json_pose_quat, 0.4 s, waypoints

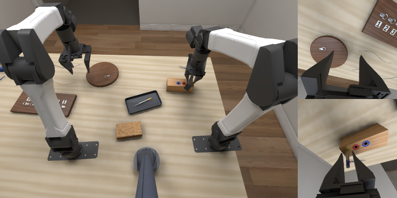R 338 -228 80, 23 -9 -97, 34 94 -1, 28. L 399 297 111, -5 0 -100, -5 100 0, 75. Camera -92 -4 631, 52 -3 -85, -5 -100 0
{"right": {"position": [0.338, -0.228, 0.080], "rotation": [0.121, 0.171, 0.977, -0.027], "gripper": 0.028}, "left": {"position": [0.399, 0.297, 0.111], "rotation": [0.024, 0.026, -0.999, -0.001], "gripper": 0.075}}

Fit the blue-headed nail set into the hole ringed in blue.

{"right": {"position": [0.338, -0.230, 0.072], "gripper": 0.026}}
